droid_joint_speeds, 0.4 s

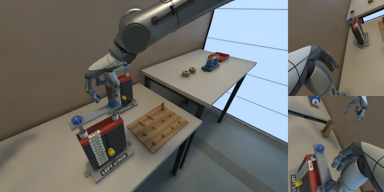R joints 136 52 -107 124 125 -27 7, 484 47 328, 1 -1 -100, 24 97 0, 35, tips 14 25 134, 26 76 135, 7 76 135, -11 43 71. L joints 99 106 -76 119 110 -65 12, 535 418 372, -1 0 -100, -91 42 0, 62, tips 12 -12 134, 26 -90 135, 7 -90 135, -11 -43 71. Torso joints 617. Base. Head -11 36. Camera 140 -15 571, 79 -15 -59, -19 -98 0

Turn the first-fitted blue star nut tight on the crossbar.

[-0.43, -0.09, 0.59, -0.23, 0.29, -0.44, -0.76, 0.66, 0.000, 0.000, 0.000, 0.000, 0.000, 0.000, 0.000, 0.000, 0.000, 0.000, 0.000, 0.000, 0.00, 0.00, 0.00, 0.00, 0.00, 0.00, 0.00, 0.41, 0.000, 0.000, 0.000, 0.000, 0.000, 0.000, 0.000, 0.000, 0.000, 0.000, 0.000, 0.000, 0.000, 0.000, 0.000, 0.000, 0.00, 0.00]
